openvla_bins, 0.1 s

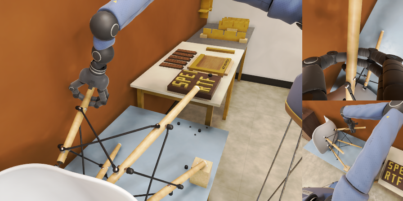R -268 2 991, -39 63 67, 91 35 20, 20, tips 0 -23 158, 15 19 160, -15 20 160. Base. Camera 889, 0 -86 -51

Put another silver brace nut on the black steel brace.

128 129 127 128 128 128 8 128 128 128 128 128 128 128 128 128 128 128 128
